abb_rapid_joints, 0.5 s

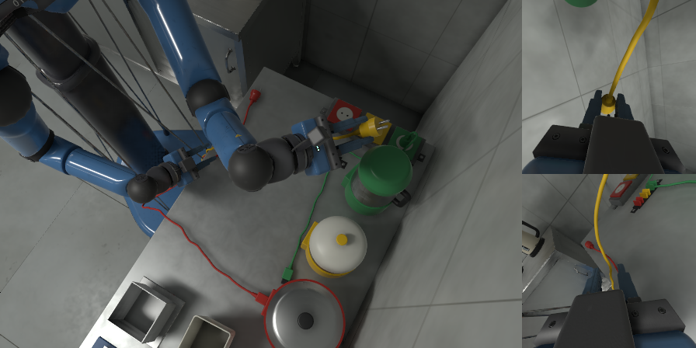R joints -7 -28 124 59 -73 -44, 312 -3 108, 24 85 -46, 78 -45 -44, 31. L joints -34 53 79 -79 -98 -154, 678 69 502, 57 79 -23, -70 61 37, 27. Torso joints 711. Base. Camera 701 -285 1174, -20 27 -94, 86 51 -4
T_ROB_R: MoveAbsJ [-7.1,-28.2,123.7,58.9,-72.9,-44.4], vmax, fine, tool0;
T_ROB_R: g_MoveTo 31.4;
T_ROB_L: MoveAbsJ [-34.4,53.0,79.3,-79.5,-97.8,-154.3], vmax, fine, tool0;
T_ROB_L: g_MoveTo 26.7;
Set_torso [711.3];
Set_base [0.0,0.0,0.0];

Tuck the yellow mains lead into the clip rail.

T_ROB_R: MoveAbsJ [-13.0,-24.6,115.4,64.7,-66.8,-50.8], vmax, fine, tool0;
T_ROB_L: g_MoveTo 9.5;
